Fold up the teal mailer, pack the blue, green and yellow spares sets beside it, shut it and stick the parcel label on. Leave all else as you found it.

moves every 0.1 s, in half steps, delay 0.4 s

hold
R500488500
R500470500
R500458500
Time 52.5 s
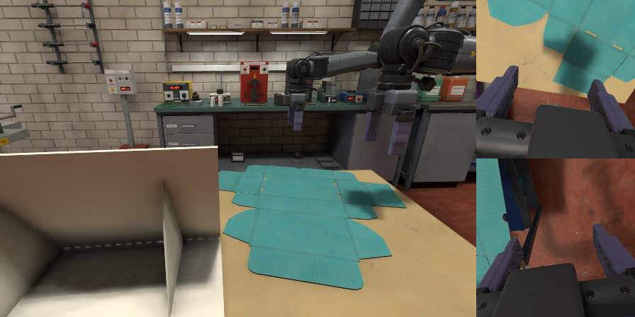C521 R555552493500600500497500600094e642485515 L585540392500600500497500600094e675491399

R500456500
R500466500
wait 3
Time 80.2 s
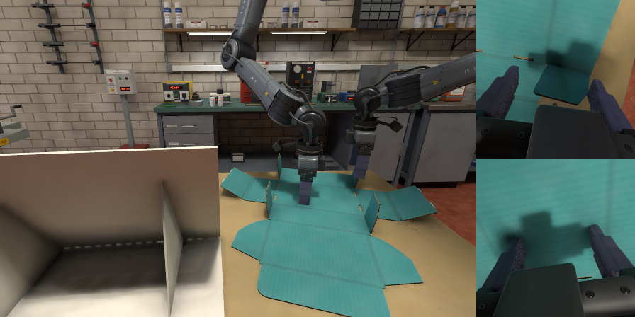C521 R548584412500600500474500403086e500487472 L591570426500600501526499597093e672484410

L483508438
L483522447492500502482
L488528460
L492528475
L496526489
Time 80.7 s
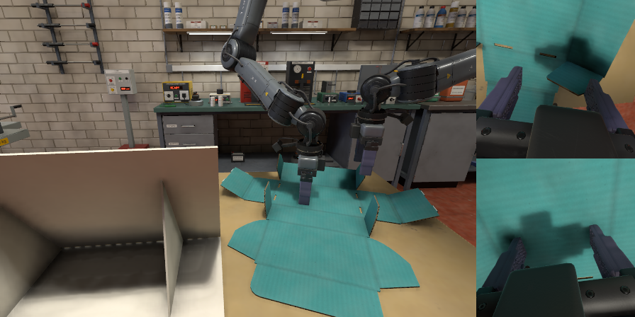C521 R548584412500600500474500403086e500487472 L588562413501600503526497596077e669486424

R501512504500500500464 L499524498
R503488501
R503454501
R505410503 L502512512497500503497
R504388505
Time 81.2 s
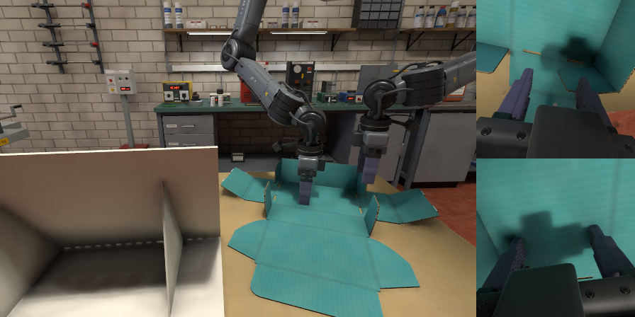C521 R548584412500600500474500403086e500487473 L585565402501600501526499597058e664488420

R511400528 L500504500498500501500
R518430564
R523470589
R530506596
R519540569
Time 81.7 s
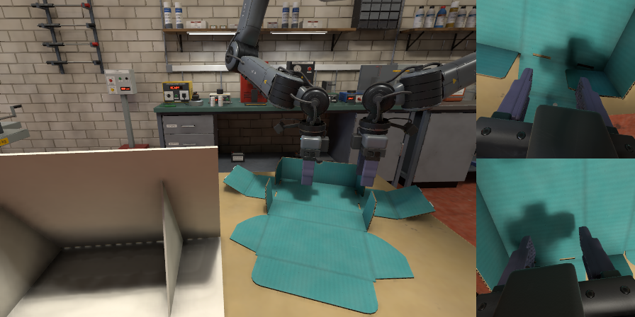C521 R549567412500600500474500403053e505488481 L585567403500600500526500597059e665487417

R509564535 L500504500
R500562508
R497548499499500498460
R499526498499500498460
R499508498500500500460
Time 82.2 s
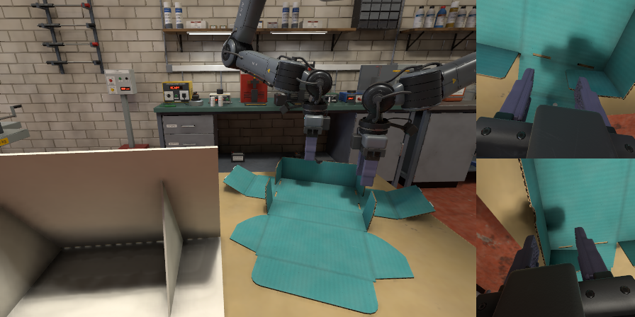C521 R555562432500600500474500403050e497484490 L585567403500600500526500597055e665487416

hold
R502500499500500500463
hold
hold
hold
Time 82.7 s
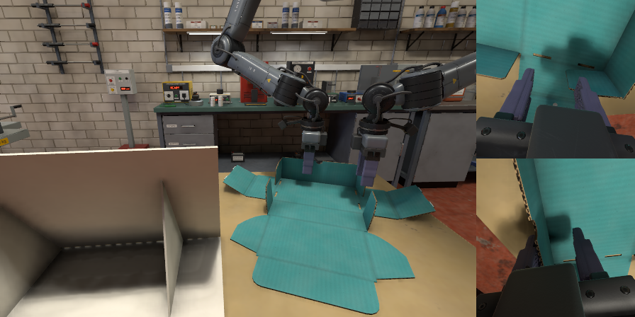C521 R555572433500600500474500403037e491483483 L585567403500600500526500597055e665487416

hold
R496500495
hold
hold
L504484501500500500537
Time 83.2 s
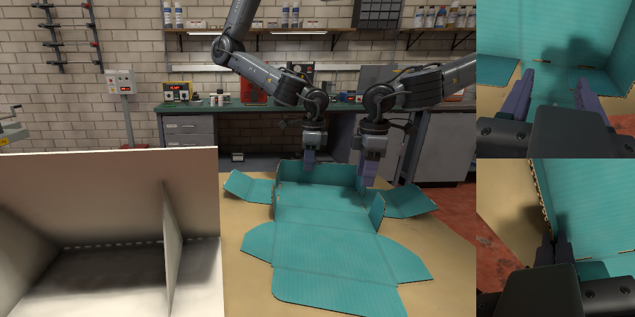C521 R555572433500600500476500403007e491483483 L585567403500600500526500597055e665487416

L507470489
L498474453
L486486414e447514506
L479500398
L479514404
L486540442
